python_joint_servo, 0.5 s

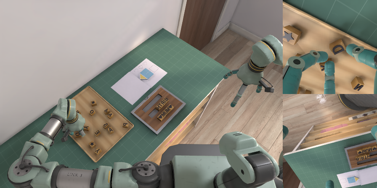R joints 111 40 -82 110 -115 131 116, 423 -180 307, 0 0 -100, 0 100 0, 142, tips 0 -82 147, 71 41 147, -71 41 147. L joints 58 92 -70 107 -120 93 92, 330 539 55, 0 0 -100, -24 97 0, 26, tips 0 40 147, 10 -6 146, -10 -6 146. Torso joints 379. Base. Camera -81 235 1046, 54 0 -84, 1 -100 1
right.servo_j([1.942, 0.699, -1.435, 1.912, -2.001, 2.289, 2.022])
right.gripper.move(0.142)
right.move_thumb(0.000, -0.082, 0.147)
right.move_index(0.071, 0.041, 0.147)
right.move_middle(-0.071, 0.041, 0.147)
left.servo_j([1.010, 1.609, -1.230, 1.874, -2.099, 1.618, 1.602])
left.gripper.move(0.026)
left.move_thumb(0.000, 0.040, 0.147)
left.move_index(0.010, -0.006, 0.146)
left.move_middle(-0.010, -0.006, 0.146)
torso.move(0.379)
base.move(0.000, 0.000, 0.000)

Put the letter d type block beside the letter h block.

left.servo_j([0.972, 1.592, -1.264, 1.859, -2.090, 1.522, 1.637])
